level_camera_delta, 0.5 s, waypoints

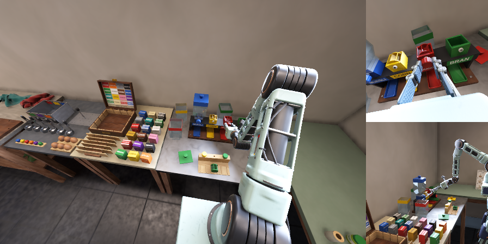R 330 661 576, 13 50 85, 99 0 -16, 32. Base. Camera 832, 0 74 68, 100 0 0

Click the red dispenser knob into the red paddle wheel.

R501500507500500500487
